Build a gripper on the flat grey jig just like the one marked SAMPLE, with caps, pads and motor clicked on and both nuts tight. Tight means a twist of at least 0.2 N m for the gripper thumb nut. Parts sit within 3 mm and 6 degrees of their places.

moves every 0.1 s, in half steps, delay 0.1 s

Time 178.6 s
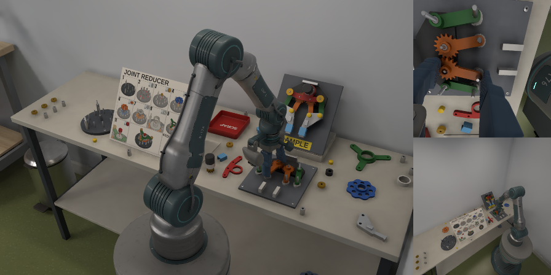C536 R540760541497600496431495428076e500622500

R499510499
R499510499
R499506499
hold
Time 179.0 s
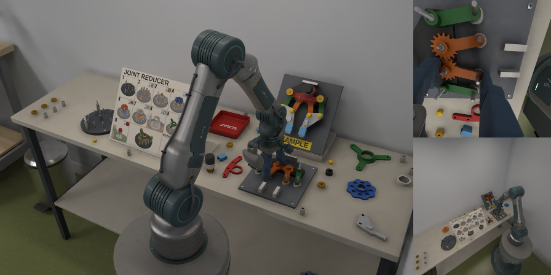C536 R540762541497600496430495428076e501623501

R499500499
hold
hold
R499498499500500500500
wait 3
R499498499500500500510
R499500499500500500506
hold
hold
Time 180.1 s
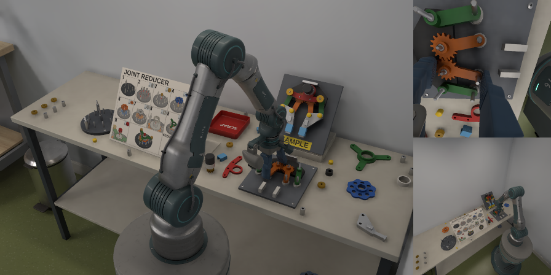C536 R540762541497600496431495428082e501623501

hold
hold
R497482497
R497464497
R500450494500502500500
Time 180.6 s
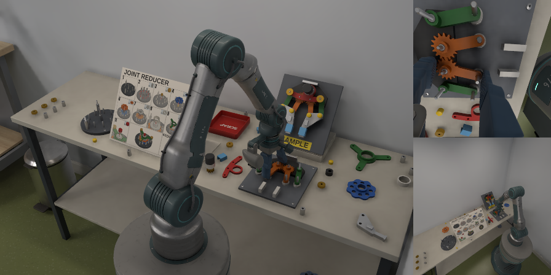C536 R540760541497600496431495428082e501623501

R507450490499504501470
R526458475499508501500
R547470457500514500500
R569484436500520500500
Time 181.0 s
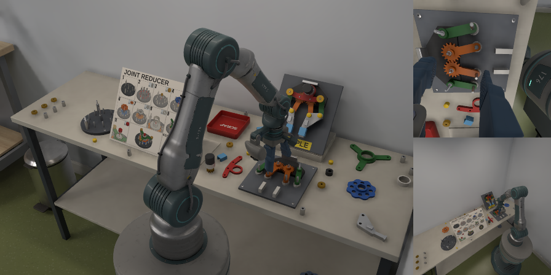C536 R544751538496600496428495431076e497619495

R584492422499524499500
R593496414498528499500
R596496410497530500500
R598498410498530499500
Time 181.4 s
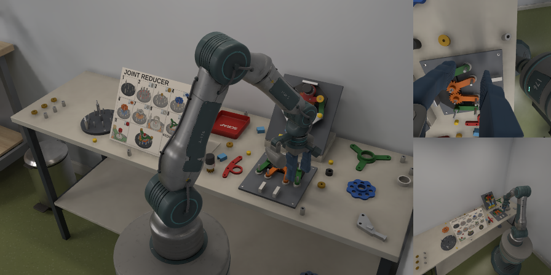C536 R561750522495600497417494445052e504620489

R598498410498530499500
R598498410498530499500
R597498409498528499500
R595500412498528499500
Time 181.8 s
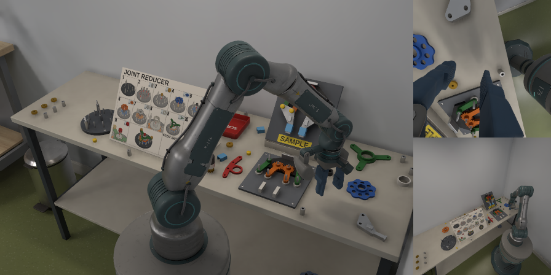C536 R582750504493600498407493464052e515624483

R590502418498528499500
R578508430499524497500
R562512443499518498500
R538516463498512498500
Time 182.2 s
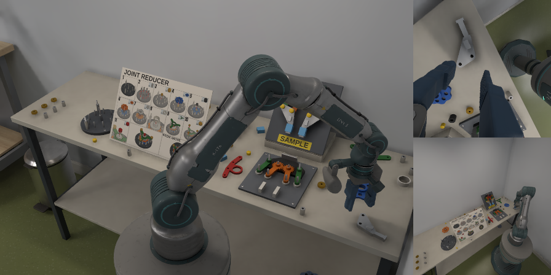C536 R599751488493600499402493481052e527630476

R520518479498508498500
R507512493
hold
hold
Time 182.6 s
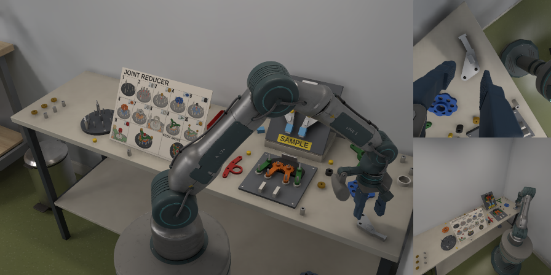C536 R604755484493600499401493486052e532634474

hold
hold
R498508502
R497520504
R497534504
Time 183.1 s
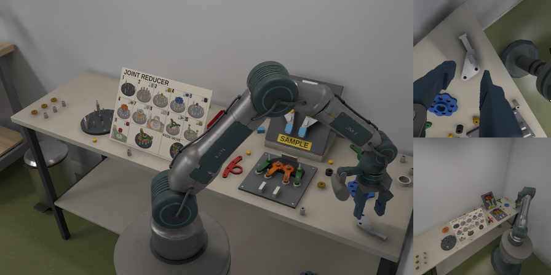C536 R604755484494600499401494486052e532634475

R498540502
R498540500
R498534500
R500524500
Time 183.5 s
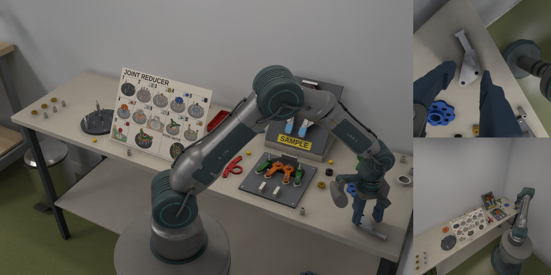C536 R604763485493600499401493486052e536638475

R500514500
R500504500
R498500500
R498498500500500500482
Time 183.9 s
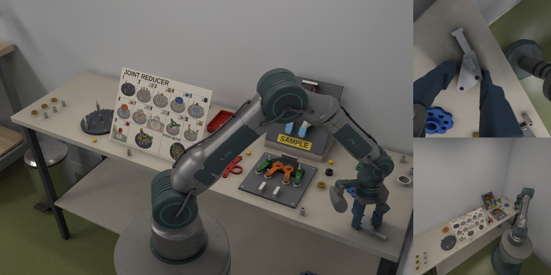C536 R604767485493600499401493486052e538639476

hold
hold
hold
hold
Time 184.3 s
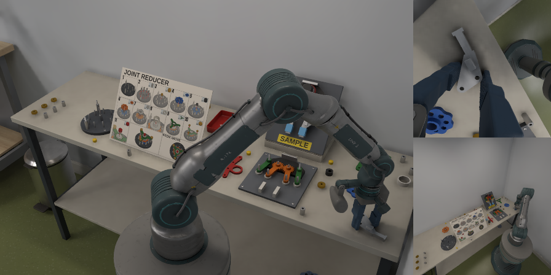C536 R604767485493600499401493486042e538640476

hold
R498498500500500500492
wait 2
R498482502
R496464501
R491440509500506498500
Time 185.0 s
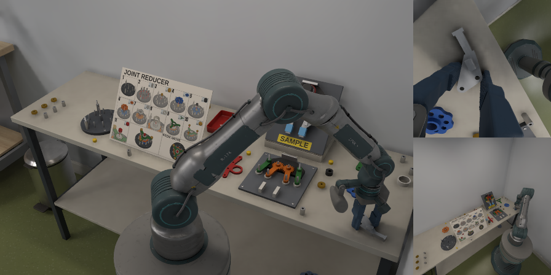C536 R604767485493600499401493486042e538639475

R481430517500514498500
R465434536500526500500
R449448551500540500500
R433470567500552500500
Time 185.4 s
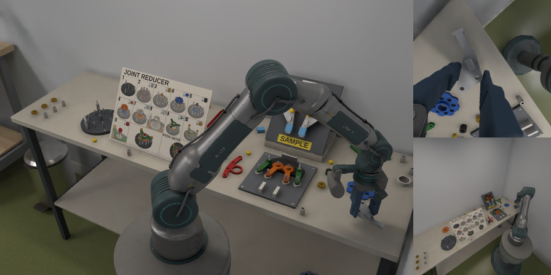C536 R601754488494600500400494496042e530633476

R425484577500558500500
R421496582500562502500
R420496584502564501500
R420498583502564499500
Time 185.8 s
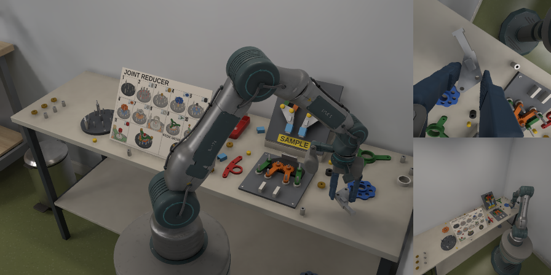C536 R587751503494600501407494536042e519626482

R421496583502562499500
R421498584503562501500
R422498581503562500500
R427498574501558501500
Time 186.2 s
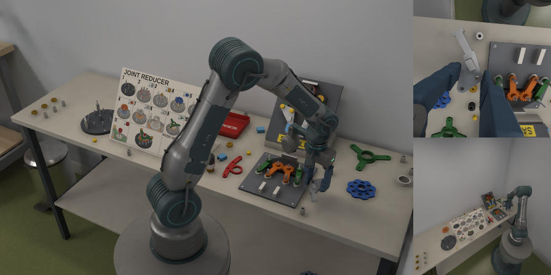C536 R571751520496600503432495573042e510622487

R435498566502552501500
R450500552502540501500
R464504538502528501500
R481508520502516501500
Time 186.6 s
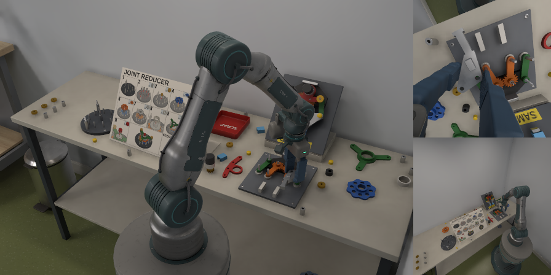C536 R558751534497600504463495593042e504621492

R491510507
R498506499
hold
R498498499
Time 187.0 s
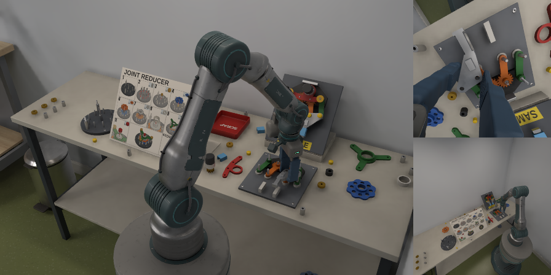C536 R555753537497600505469494595042e504621493

hold
hold
R498502499
R498506499
R498508499
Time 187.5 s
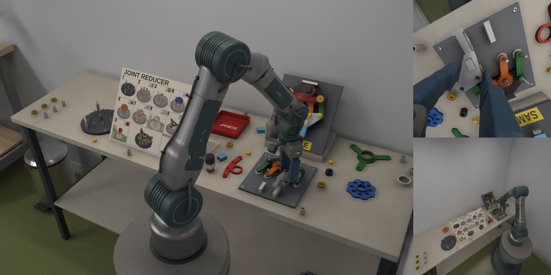C536 R555754537497600505469494595042e504621493

R498508499
R498508499
R498510499
R498510499
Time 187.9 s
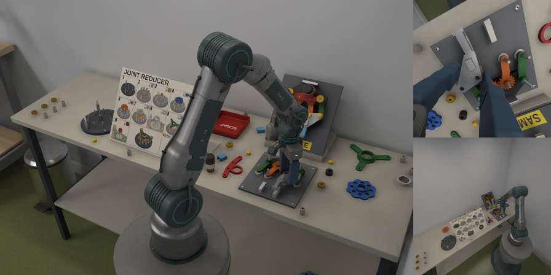C536 R555756537497600505469494595042e505622494

R498510499
R498508499
R498508499
R498508499
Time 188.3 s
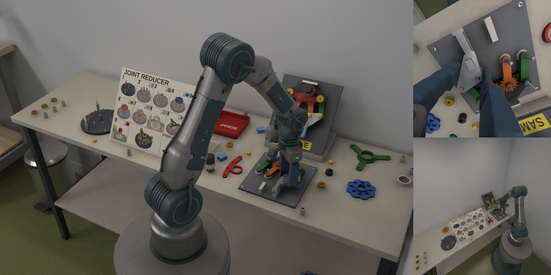C536 R555759537497600505469494595042e506623496

R498508499
hold
R497500497
hold
